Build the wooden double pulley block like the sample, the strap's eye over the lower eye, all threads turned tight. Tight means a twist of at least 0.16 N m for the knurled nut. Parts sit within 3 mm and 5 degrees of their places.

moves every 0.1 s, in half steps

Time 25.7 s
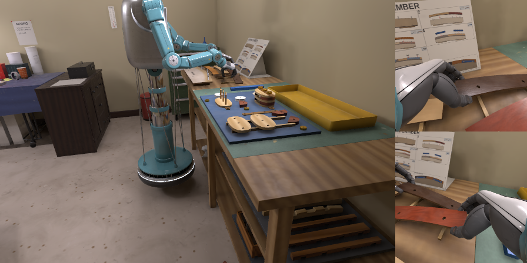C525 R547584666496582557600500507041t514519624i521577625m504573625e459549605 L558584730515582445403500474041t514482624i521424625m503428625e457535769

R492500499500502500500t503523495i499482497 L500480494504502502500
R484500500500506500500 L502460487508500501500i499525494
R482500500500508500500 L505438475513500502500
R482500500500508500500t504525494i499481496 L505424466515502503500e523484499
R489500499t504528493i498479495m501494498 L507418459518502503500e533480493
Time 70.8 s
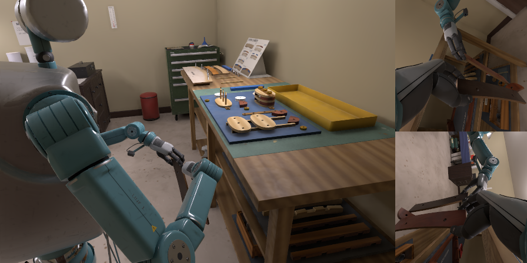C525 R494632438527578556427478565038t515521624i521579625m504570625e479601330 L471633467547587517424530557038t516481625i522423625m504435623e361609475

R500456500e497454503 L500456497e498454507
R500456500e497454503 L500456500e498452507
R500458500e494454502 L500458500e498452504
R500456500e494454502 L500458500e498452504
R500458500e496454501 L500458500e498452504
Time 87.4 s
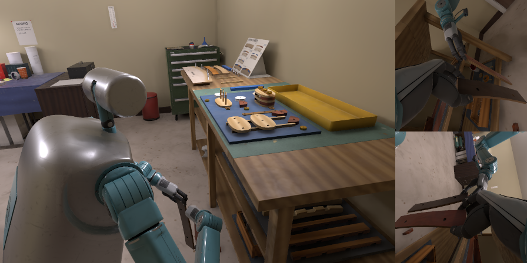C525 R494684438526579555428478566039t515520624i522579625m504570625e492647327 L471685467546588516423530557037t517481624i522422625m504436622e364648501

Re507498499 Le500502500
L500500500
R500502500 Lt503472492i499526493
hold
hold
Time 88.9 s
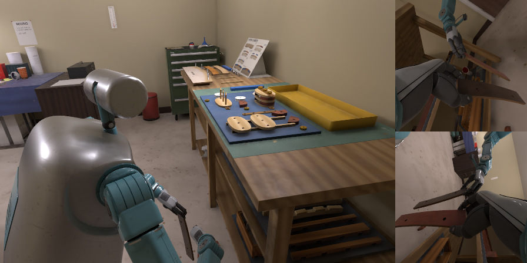C525 R497709432528581551438475574039t517520624i522579625m504569625e488649325 L468709470548587508432531566037t515481624i522422625m504436622e369645508

R510580478500510506500 L493578511497512500500
R509578479500510506500 L493576511497512500500i499524494
R508572482500510506500 L493568511498512501500t504474494i499525494
R508566482498510504500 L492562509498510501500t504473493m500501500
R508556485500508503500i497473493m500495497 L494556508498510501500
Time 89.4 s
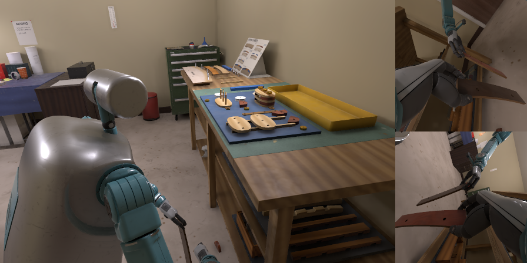C525 R499729426528583548446472580039t517520624i522579625m504569625e479655330 L467728473549587501439533572038t516481625i522422625m504435623e384643514

R507546489500506503500 L495546507498508501500
R503534492500504503500 L497532505500506500500
R502522493t503531490i500471493m501498500 L497520503
R500510497500502500500t502533489
L500502500
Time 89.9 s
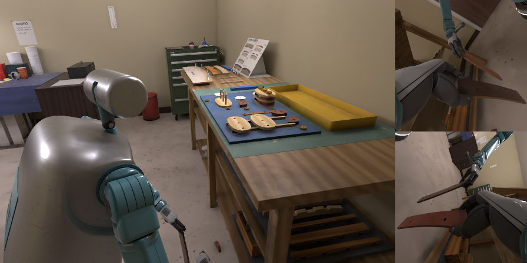C525 R500737424528584547450471581037t517520624i521579625m504567623e474659335 L466736474549587499443533575037t516481624i522422625m504435623e391644512

hold
Rt503531490
hold
Rt504529491i499472493m500499499 B502504497
B504510492
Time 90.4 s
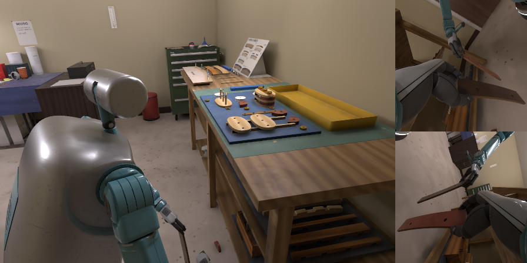C525 R500737425528584547450471582037t516521624i521580625m504567624e473659335 L466736474549587499443533575037t516481624i522422625m504435623e391644513

B506518487
B509525482
B511531477
B513537472
B516543468
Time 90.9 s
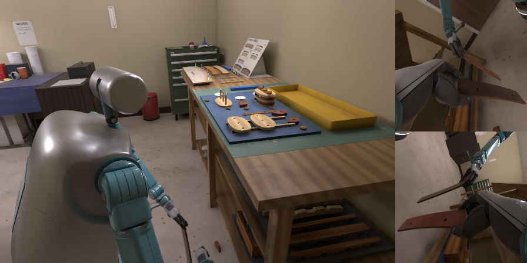C525 R500737430531584545456471585037t516521624i521580625m504567623e465659344 L469736482548587496448533579037t516481624i522422625m504435623e397644527

B518548464
B520552461
B521556458
B522559455
B524562453
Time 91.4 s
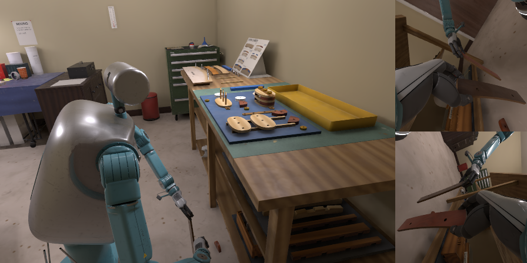C525 R499737444538584539471471591037t516521624i521580625m504567623e452659363 L477736500547587488462533586037t516481624i522422625m504435623e413644554

Rm500500501 B525564452
B525564451
B525564451
B525564451
Lm500502499 B524563452
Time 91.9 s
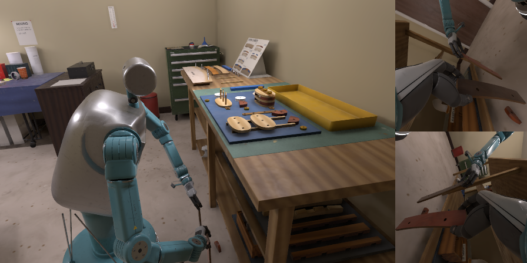C525 R501737459545584531488471595038t516521624i521580625m504568624e439659388 L490736518544587479479533592037t516481624i522422625m504435623e438644584

Rt503528491i499473493m500499499 B523561454
B522558457
B520554459
B519550462
B517545466
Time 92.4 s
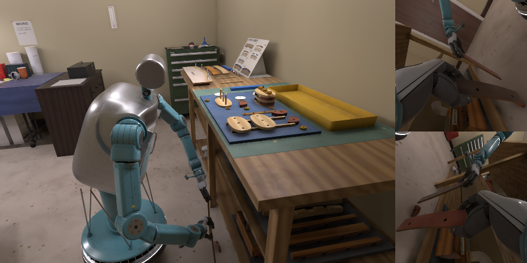C525 R505737472550584523504471596037t515521624i521579625m504568624e433659412 L505736532540587472495533594037t516481624i522422625m504437622e464644605

B515539470
B512534474
Rt505529491i499472493 B509528479
B507521484
B505514490
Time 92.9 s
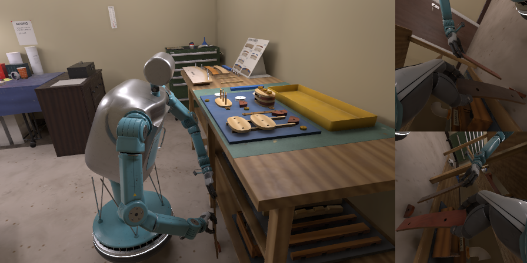C525 R508737478552584519513471595037t515521624i521579625m504568624e431659426 L513736538537587468503533594037t516481624i522422625m504437622e480644615

B503507495
hold
hold
hold
hold
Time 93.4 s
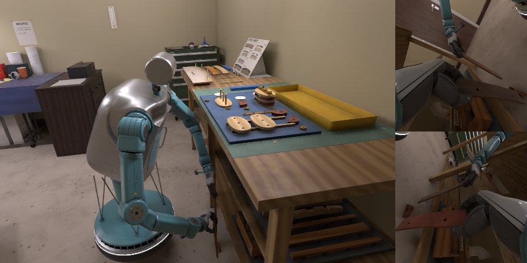C525 R509737479552584518514471595037t515521624i522579625m504568624e431659427 L514736539537587468504533594037t516481624i522422625m504437622e482644616

L513504497
L523508493
R498502501 L525514492
R498504501 L516522497
R497504503 L509528498i498526493m500499500
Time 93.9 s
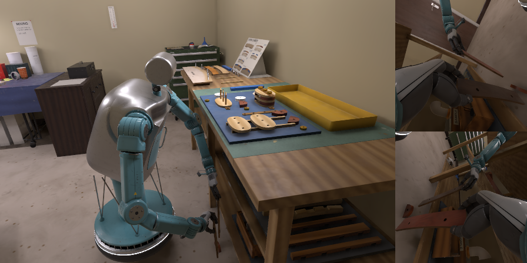C525 R509737479552584518514471595037t515521624i522579625m504568624e431659428 L519738538537587468504533594037t516481624i522422625m504437622e485646611

R496504501 L502532499
R496504501 L499532498
R496506501i498472493m500500501 L499532498
R496506501 L494530500t504471492i499527493m501502500
R496506501 L490524498
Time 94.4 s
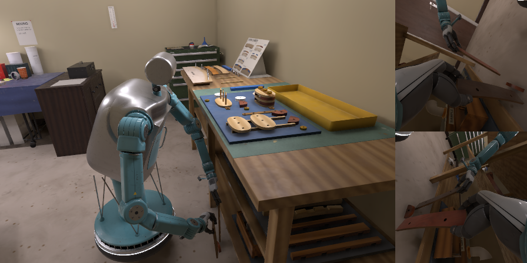C525 R508739480552584518514471595038t515521624i520580625m504568624e430659429 L519747537536587468504533594037t516481624i521422625m504436622e484650603

R496506501 L486514496
R494508502 L482504494
R495508504t504528492i500473494 L479500497
R495506504 L480498496
R495506504 L480500496t503472492i500526493m500501499
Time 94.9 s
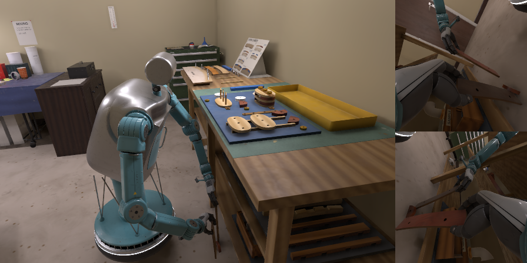C525 R506741480552584518514471595038t516521624i521580625m504568625e430660431 L514749536537587468504533594037t516481624i521422625m505436622e481652603

R494508502t503527492 L479500491
R496508501 L481500490
R496508501i498474494 L482500489
R496506501 L484500487
R495506504 L487498485
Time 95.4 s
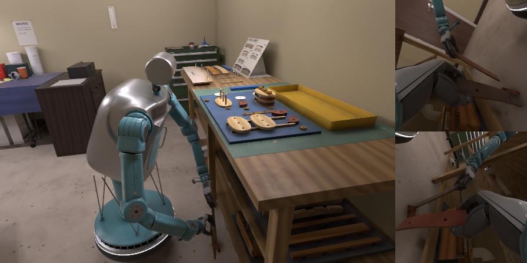C525 R505743481552584518514471595038t515521624i520580625m504568625e429661433 L510749534537587468504533594037t515481624i522422625m505436622e478653604

R497506503 L487500485
R496506501 L486500483
R496504501 L489498481
R496504501 L493498480
R497504503 L493500480t505472493i498527493
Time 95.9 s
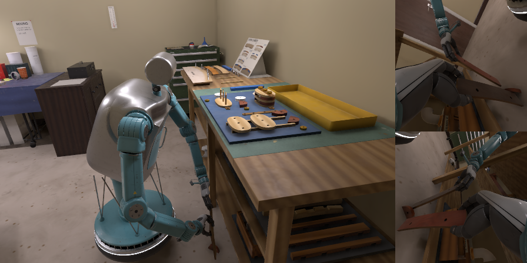C525 R504744481552584518514471595038t515521624i520580625m504568625e429661434 L507749529537587468504533594037t515481624i522422625m505436622e476655603

L494500481
R498502501 L497500490
hold
Lt505473493i498526493m500500501
hold
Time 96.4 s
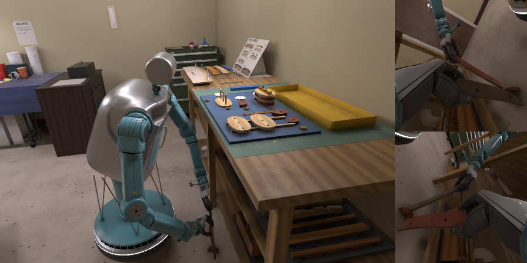C525 R504745482552584518514471595038t515521624i520580625m504568625e429661435 L506749526537587468504533594037t515481624i521422625m505436622e475655601

hold
hold
Lt503474494i500525494m500500499
R499500498
Lt503475494
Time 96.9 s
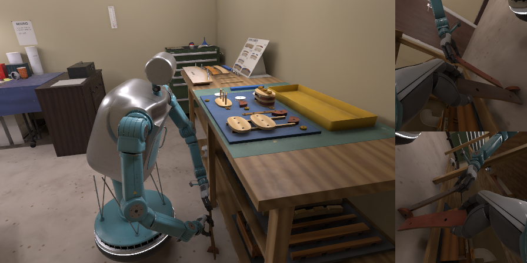C525 R504745481552584518514471595038t515521624i520580625m504568625e429661435 L506749526537587468504533594037t516481625i522422625m505436622e475655601

hold
Lt504473493
hold
Lt504472492i498527493
L501498502
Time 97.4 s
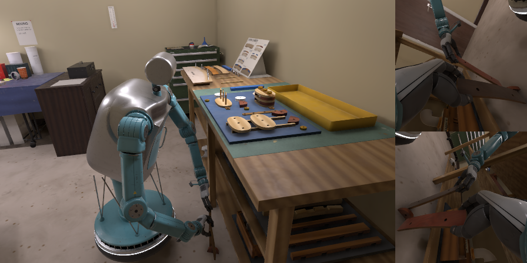C525 R504745481552584518514471595038t515521624i520580625m504568625e429661435 L506749526537587468504533594037t516481625i522422625m505436622e475655601

R498500501500502500500t502528492i500473494 L504498505500502500500
R497500503501504502500 L505496506
R494500502501506502500 L507494505499504498500
R493500504501506502500 L508494503499506498500
R494500505501506502500 L510492502500506500500
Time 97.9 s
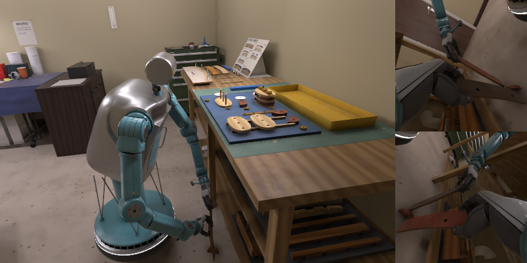C525 R502745482552584517518471594038t513521624i520580625m504568625e427661435 L507748527536587466507533594037t516481624i522422625m505435622e478654602

R494502505501508502500 L510492499500506500500
R491502505501508502500t505527492m501499499 L510492499499506498500
R490502506501508502500 L508492501499506498500
R492500507501508502500 L508492501499506498500
R494500505501506502500t505528492 L509492498499506498500
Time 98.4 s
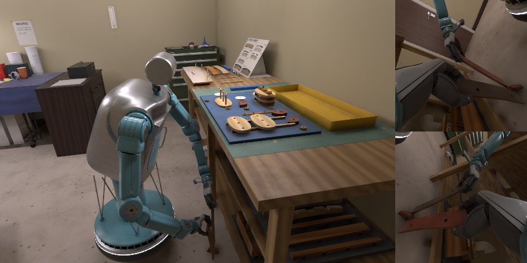C525 R501745483551585514524470592038t514521624i520580625m504568624e424662437 L509746528535587464512534593037t516481624i522422625m505435622e482652602

R495500504501506502500t505530491i500472493 L505494496
R497500503 L505494496500502500500
R497500503 L503496497500502500500
R498500501500502500500
hold
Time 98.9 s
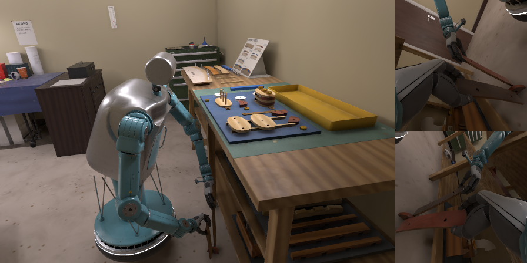C525 R500746484551585513528470591038t514521624i522580625m505568624e422662438 L511745527535586463515534593037t516481624i522422625m505435622e483651602

hold
hold
R500500500502500499500t506529491i498472493
R500500500503502500500 L499500498
R498500501503504500500 L499500498500502500500
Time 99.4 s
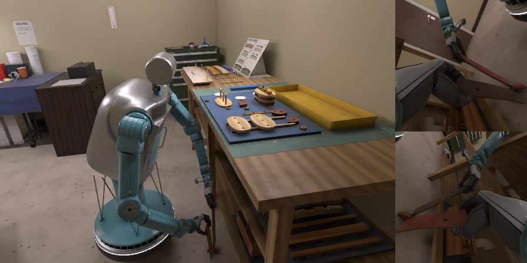C525 R500746484551585513529469590038t515521624i521580625m505568624e422662439 L511745527535586463515534593037t516481624i522422625m505435622e483651602

R500500503503504500500
R500500503502504499500
R501498502502504499500 L500498497
R501498502502504499500
R501500502502504499500t505530491 Lt503472493m500501500
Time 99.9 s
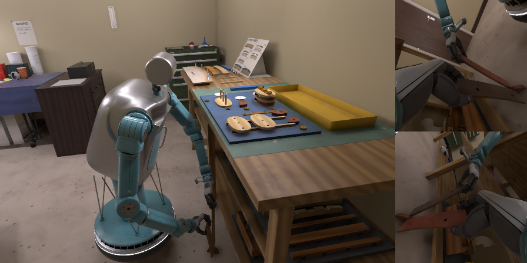C525 R500745484552584512532467589038t515521624i521580625m505568624e421662441 L510745526534586463516534593037t516481624i522422625m505435622e484651601

hold
hold
hold
R500500500501500502500
R500500500503500500500 L500500500497500500500t504473493i498526493
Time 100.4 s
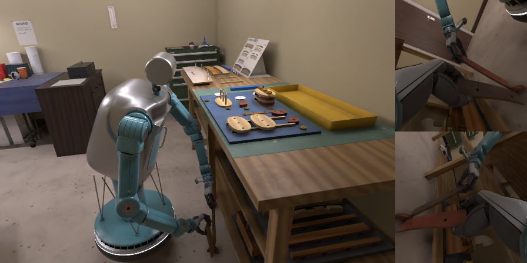C525 R500746484552584512533466588038t516521624i521580625m505568624e421662442 L511745526534586463516534593037t515481624i522422625m505436622e484651601

L500500500496500501500
R500498500504500499500
R500498500504500499500 L500500500496502501500
R500500500506500498500 L500500500494502502500
R500500500506500498500 L500500500494500502500
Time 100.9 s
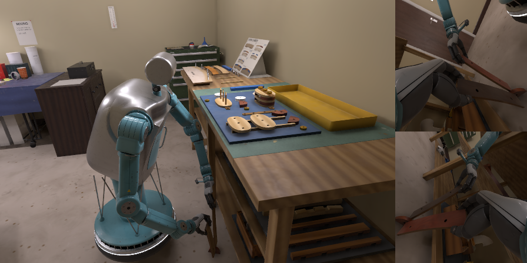C525 R500746484553583515533463587038t514521624i521580625m505568624e421663443 L511745526533585459516537591037t514481624i521422625m505436622e484651600

R500498500 L499498498496500501500
R500498500503500500500
R500496500 L500494500497500500500
R498492501 L500490500
R498488501 L500488500
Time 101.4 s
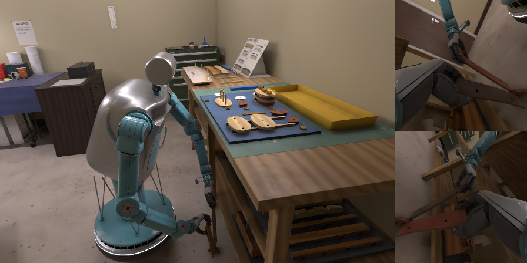C525 R500745484553583516533463587037t514521624i521580625m505568624e420662443 L510744526533585459516538591037t513481624i521422625m505436622e484651601

R500484500t508530491m499500500 L499484498
R500482500 L500482500t507473494
R501480502e494494481 L500480500
R501480502 L500482500
R500482500504500499500 L500484500
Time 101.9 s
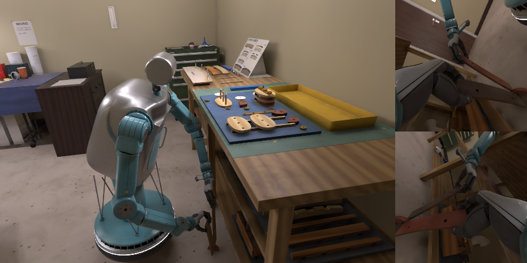C525 R500740484553583515533463587038t514521624i521580625m504568624e419661438 L511740526533585459516538591038t514481625i521423625m505435622e484649605

R498486501 L499486498
R500490500t508530491m501497499 L499490498e507492505
R500494500 L500494500t507473493i500525494
hold
R501498502
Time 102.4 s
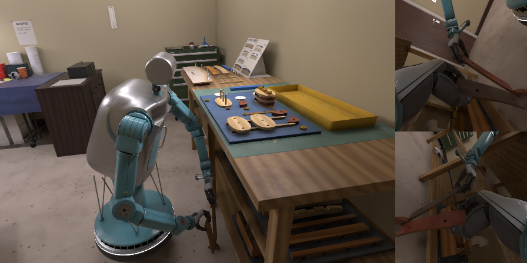C525 R500738484553583516533462586037t516521624i521580625m504567624e418660437 L511737526533585459516538591037t515481625i522422625m505436622e486647607

Lt506472493i498526493
hold
R500498500
hold
hold
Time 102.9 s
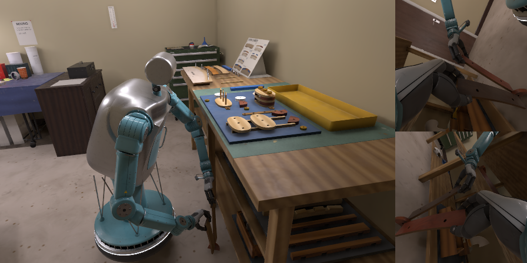C525 R500738484553583516533462586037t516521624i521580625m504567624e418660437 L511737526533585459516538591037t514481625i522422625m505436622e485647607

L497498500
hold
Rm500499500
hold
Lt508472493
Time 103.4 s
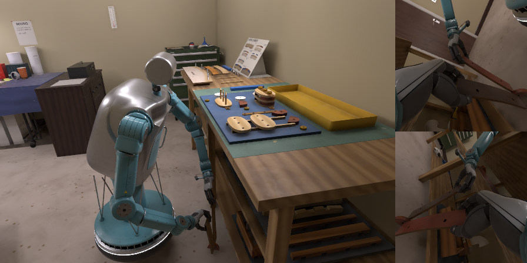C525 R500738484553583516533462586037t516521624i521580625m504567624e418660437 L510737526533585459516538591037t514481625i522422625m505436622e485647607

hold
hold
hold
hold
hold
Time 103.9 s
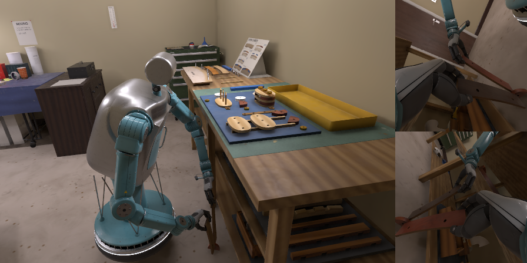C525 R500738484553583516533462586037t516521624i521580625m504567624e418660437 L510737526533585459516538591037t516481625i522422625m505436622e485647607

B495500500
B483500500
L499498498 B468500500
B460500500
B461500500
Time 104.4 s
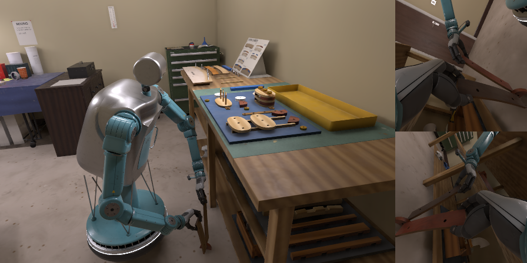C525 R486738486553583516533462586037t516521624i522580625m504567624e406660438 L496737528533585459516538591037t516481625i522422625m505436622e473647608

B472500500
hold
hold
R500502500 B500500500
hold
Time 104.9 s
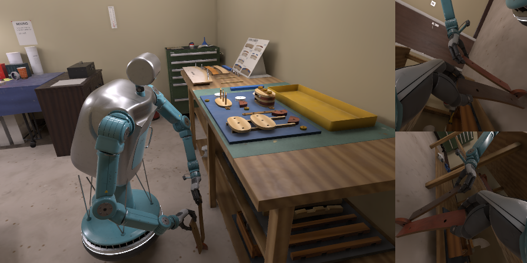C525 R480738486553583516533462586037t516521624i521580625m504567624e398660439 L491737528533585459516538591037t516481625i522422625m505436622e466647609

hold
Lt505472492
hold
hold
hold
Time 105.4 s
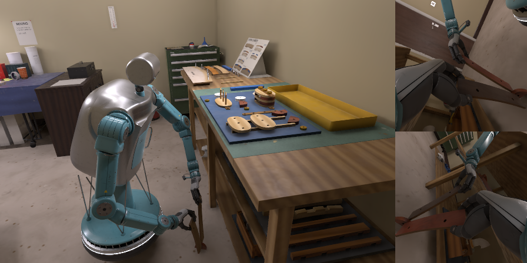C525 R480738486553583516533462586037t516521624i522580625m504567624e398660439 L491737528533585459516538591037t515481624i522422625m505436622e466647609

hold
Lt506471492i498528492
hold
hold
hold
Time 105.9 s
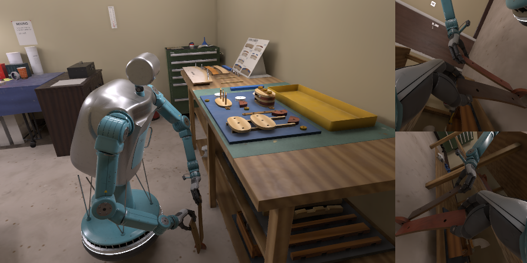C525 R480738486553583516533462586037t516521624i521580625m504567624e398660439 L491737528533585459516538591037t515481624i521422625m505436622e466647609

hold
hold
R500492500 L500494500
R500484500 L500486500
R500474500504500499500 L500474500t506472493i499527493
